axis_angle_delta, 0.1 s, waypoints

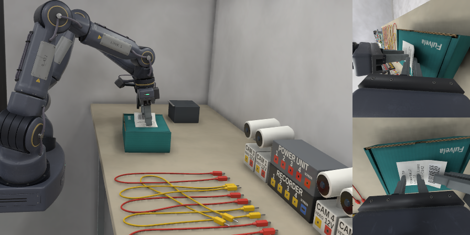R 462 -23 87, 14 1 -99, 6 100 2, 29. L 458 47 95, -5 -84 -54, 4 54 -84, 7. Base. Camera 234 -1405 466, 22 94 -25, 97 -21 7

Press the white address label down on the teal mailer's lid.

right position: -0.1 -0.1 -0.4; rotation: 0.23 0.54 0.81 0.2; gripper: 2.8
left position: 0.0 0.7 0.2; rotation: 0.79 -0.02 0.61 0.5; gripper: 0.8
base: 0.0 0.0 0.1
